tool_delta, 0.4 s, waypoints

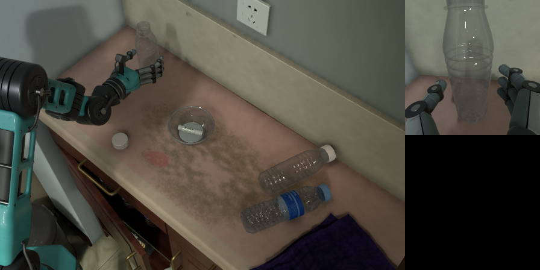R -173 990 916, 52 12 84, 85 -3 -52, 75, tips 0 -46 122, 19 43 123, 0 43 124, -19 44 124. Camera 2071, -2 83 56, 100 2 0

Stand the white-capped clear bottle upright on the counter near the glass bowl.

R523524440498447501503t500499500i500502500m500502500r500502500
